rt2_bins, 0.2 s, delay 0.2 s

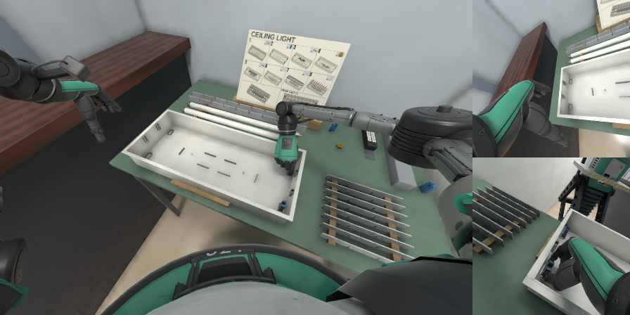R 390 -269 43, -12 -28 -95, -92 39 0, 9, tips 15 30 124, 15 64 125, 7 45 63, -10 43 56, -22 41 51. L 460 285 272, 0 0 -100, -100 0 0, 96, tips 15 12 123, 21 -106 124, 4 -106 125, -13 -107 122, -28 -104 102. Base. Head -7 51. Camera 94 -10 558, 58 -8 -81, -13 -99 1

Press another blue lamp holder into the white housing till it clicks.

0 128 128 123 128 128 128 255 128 128 128 128 128 128 128 128 128 128 128 128 128 128 128 128 128 128 128 128 128 0 128 128 128 128 128 128 128 128 128 128 128 128 128 128 128 128 128 128 128 128
